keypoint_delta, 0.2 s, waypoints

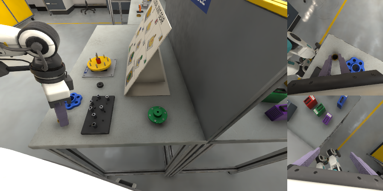R 391 157 63, 0 100 0, 57 0 -82, 128. L -277 366 210, -23 96 -19, -63 0 78, 27. Base. Head 15 49. Camera 386, 0 76 65, 100 0 0

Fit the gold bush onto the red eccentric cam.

R500500500 L500494500517500479483500521 B500500500
